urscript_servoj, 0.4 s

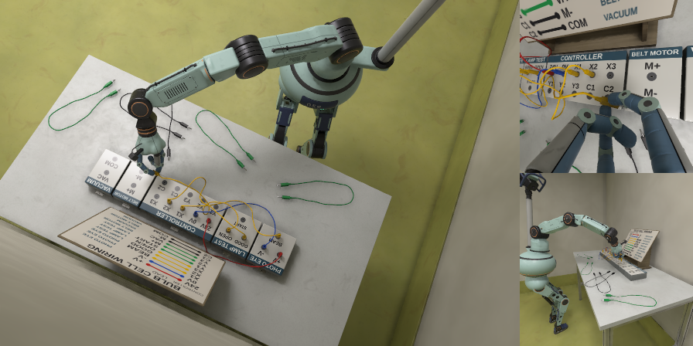R joints 62 63 46 49 67 58, 451 -563 125, 58 18 -79, -57 -61 -55, 17, tips 0 28 100, 13 4 143, -8 3 142. Torso joints 269. Base. Camera 871 -331 1531, -31 8 -95, -9 99 11
servoj([1.0766, 1.1037, 0.7974, 0.8475, 1.1753, 1.0044])
rq_move(224)
set_thumb([0.000, 0.028, 0.100])
set_index([0.013, 0.004, 0.143])
set_middle([-0.008, 0.003, 0.142])
set_torso([0.269])
set_base([0.000, 0.000, 0.0000])

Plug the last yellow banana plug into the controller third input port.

servoj([1.1391, 1.1490, 0.8385, 1.0992, 1.2441, 1.0043])
rq_move(251)
set_index([0.004, 0.002, 0.139])
set_middle([0.001, 0.002, 0.137])
